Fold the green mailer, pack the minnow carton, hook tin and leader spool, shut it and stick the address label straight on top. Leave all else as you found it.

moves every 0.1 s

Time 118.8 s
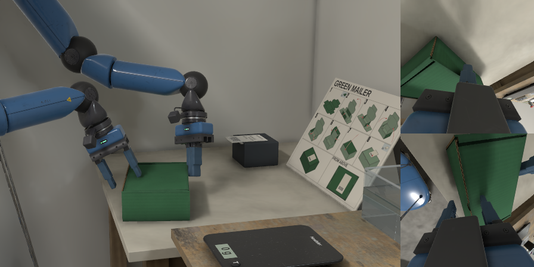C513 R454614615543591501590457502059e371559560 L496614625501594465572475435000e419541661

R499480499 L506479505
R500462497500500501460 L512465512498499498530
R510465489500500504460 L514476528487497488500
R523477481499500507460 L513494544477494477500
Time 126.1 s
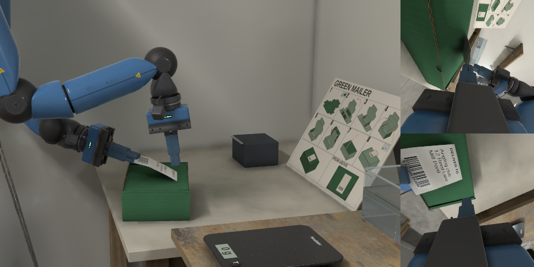C513 R485597595514599501599486502000e401556572 L461600612592526472528404501000e355558683

R499512546499500500500 L503518500
R499516540 L501516500
R500521531 L500512500
R499524521 L500508500
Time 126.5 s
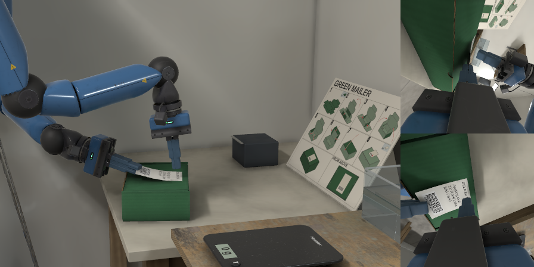C513 R485606611514599499599486502000e404554577 L462607612592526472527404501000e357558681

R499521511
R499516503
R500509500 L500498499
L499498499500500500512
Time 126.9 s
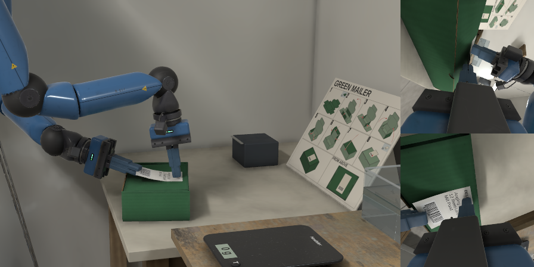C513 R485610613514599500599486502000e405554578 L462607612592526472527404501000e357558681

L499498499
hold
hold
hold
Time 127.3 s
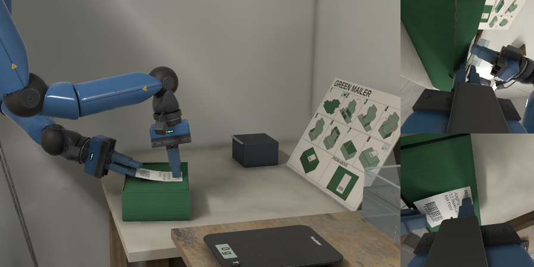C513 R485610613514599500599486502000e405554578 L462606612592526472527404501012e357558681

hold
L499500501
L492499503
R499503499 L483498506
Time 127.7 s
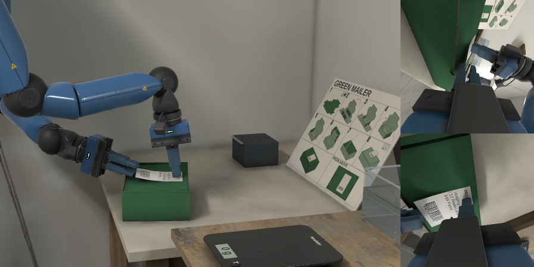C513 R485610613514599500599486502000e405554578 L459606613592526472527404501012e356558682

R498499499 L477497508
R493495499 L477496509500500500538
R481493499 L485495517
R472495499 L495494527
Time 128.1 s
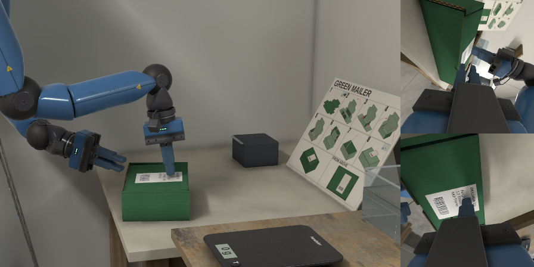C513 R479609613514599500599486502000e401555577 L452604619592526472528404501012e351556690

R477504498 L500494531
R489511499 L501494531
R497510500 L501494531
R500503500 L502495529
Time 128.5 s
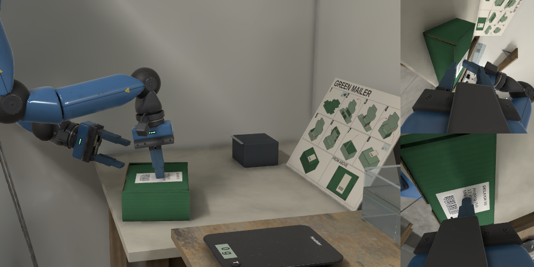C513 R475611612514599500599486502000e396556575 L452602633592526472527404501050e340553692

R499498500 L502497518
R495493500
R483492499
R472496498
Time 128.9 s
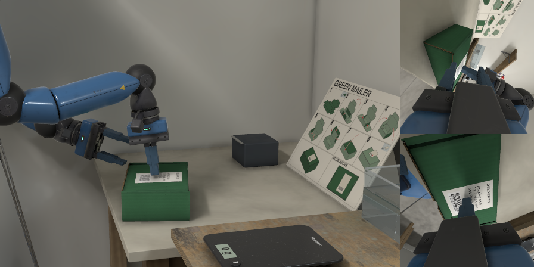C513 R470609612514599500599486502000e393557574 L452601636592526472528404501050e336552690

R477505499
R490512500
R498510500
R501504500
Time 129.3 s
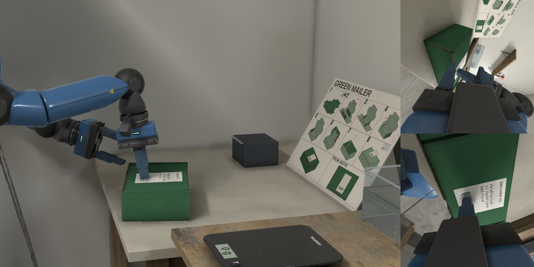C513 R465611612514599500599486502000e388558572 L452601636592526472527404501050e336552690

hold
hold
hold
R501491499500500500540 L505487501
